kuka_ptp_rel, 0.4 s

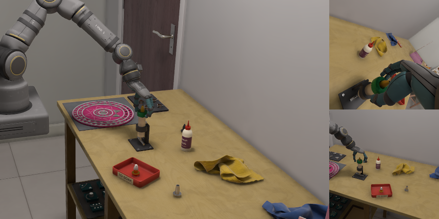R joints -34 37 -51 109 -9 27 70, 495 -147 933, 0 1 -100, 37 -93 -1, 46, tips 13 10 105, 20 68 106, 5 69 105. Torso joints 577. Base. Camera -99 -1589 1618, 39 83 -39, 91 -40 7

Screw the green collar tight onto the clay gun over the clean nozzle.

PTP_REL {A1 33.94, A2 -11.44, A3 31.49, A4 4.65, A5 -3.65, A6 -12.49, A7 -32.77}
GRIP(46.3)
